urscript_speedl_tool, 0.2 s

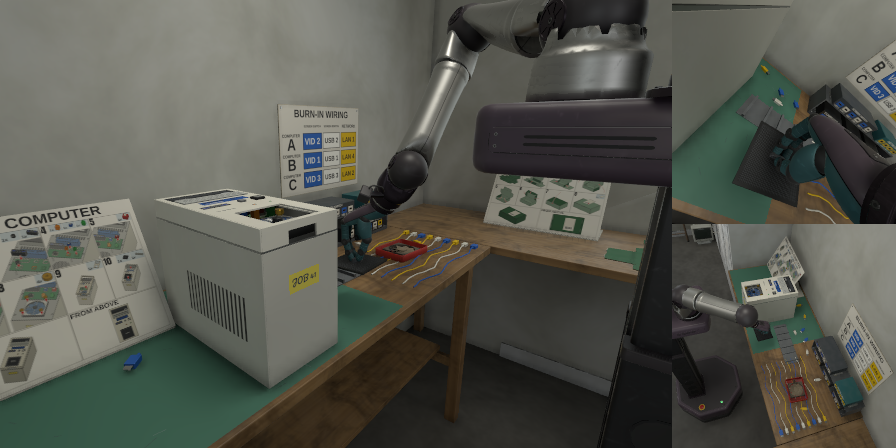R 46 291 795, -1 100 2, -74 -2 67, 0, tips 15 38 124, 24 53 125, 6 54 125, -10 43 56, -22 42 51. Base. Camera 422, 0 26 97, 100 0 0

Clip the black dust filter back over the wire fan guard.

speedl(in_tool([0.009, 0.006, -0.252, -0.06, -0.02, 0.06]), a=5)
rq_move(254)
set_thumb([0.000, 0.000, 0.000])
set_index([0.000, 0.000, 0.000])
set_middle([0.000, 0.000, 0.000])
set_ring([0.000, 0.000, 0.000])
set_little([0.000, 0.000, 0.000])
set_base([0.000, 0.000, 0.00])
